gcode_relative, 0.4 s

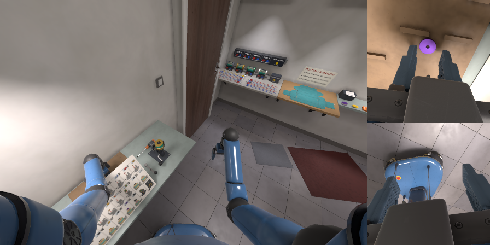R 507 -224 233, 0 0 -100, 0 -100 0, 94. L 452 547 49, 1 0 -100, -57 -82 0, 34. Base. Camera 110 2 962, 69 2 -72, 2 -100 0

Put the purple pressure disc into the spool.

T2 G91 G1 X1.3 Y1.4 Z-19.0
